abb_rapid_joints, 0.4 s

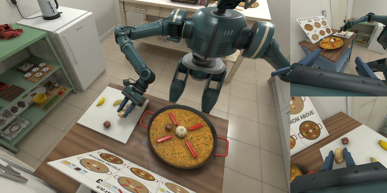R joints 91 49 -103 104 -148 72 92, 610 -288 75, 75 -30 -59, -37 -93 0, 31. L joints -21 50 63 128 129 -84 131, 296 321 234, 47 -82 -31, -88 -42 -22, 110. Torso joints 345. Base. Camera 939 -23 664, -60 -27 -76, -40 92 -1
T_ROB_R: MoveAbsJ [91.2,49.5,-102.9,103.5,-147.6,71.7,91.6], vmax, fine, tool0;
T_ROB_R: g_MoveTo 31.2;
T_ROB_L: MoveAbsJ [-21.1,49.6,62.6,127.6,128.6,-84.4,131.0], vmax, fine, tool0;
T_ROB_L: g_MoveTo 110.0;
Set_torso [344.7];
Set_base [0.0,0.0,0.0];

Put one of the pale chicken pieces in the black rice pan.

T_ROB_R: MoveAbsJ [91.9,49.7,-102.4,104.5,-146.8,71.9,90.6], vmax, fine, tool0;
T_ROB_R: g_MoveTo 27.7;
Set_base [0.0,-0.2,0.0];
